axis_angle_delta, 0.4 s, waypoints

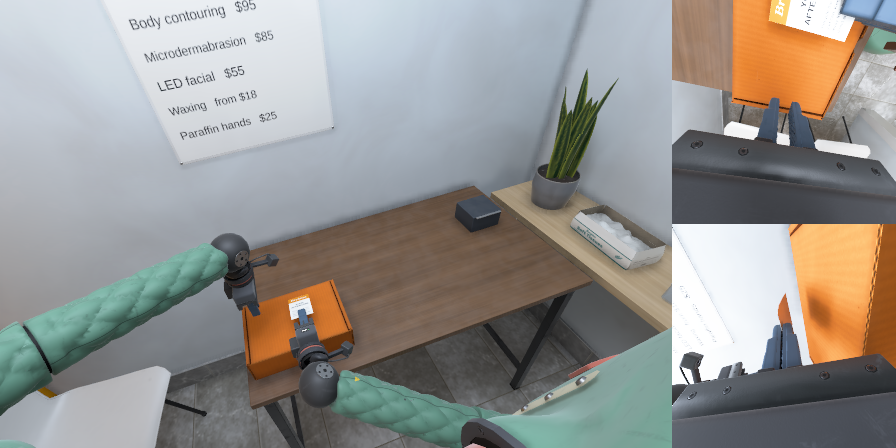R 623 219 143, 98 -9 -16, -16 2 -99, 0. L 677 329 176, 0 0 -100, -100 9 0, 14. Base. Camera 100 245 856, 74 -22 -64, -37 -92 -12

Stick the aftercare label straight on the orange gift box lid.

right position: 0.5 3.0 -0.7; rotation: 0.24 0.71 0.67 0.4; gripper: 0.2
left position: 0.0 0.0 0.0
base: 0.0 0.0 0.0
